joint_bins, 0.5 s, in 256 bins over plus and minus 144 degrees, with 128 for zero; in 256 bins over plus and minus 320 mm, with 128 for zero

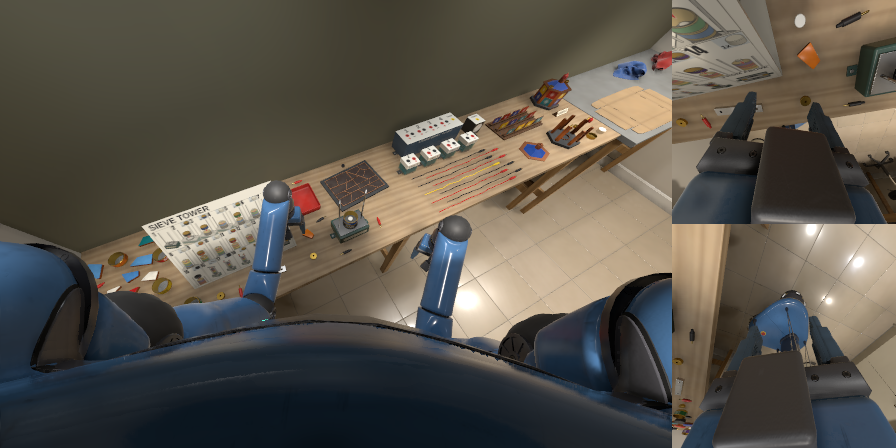R joints 14 -5 118 0 -113 11, 380 -292 142, 0 0 -100, -43 -90 0, 69. L joints -4 7 105 0 -112 10, 470 185 147, 1 -1 -100, 9 -100 1, 75. Torso joints 815. Base. Camera 95 3 883, 48 2 -87, 5 -100 0

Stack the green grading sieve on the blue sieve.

128 128 128 128 128 128 186 145 118 137 128 130 113 203 128 128 128 128
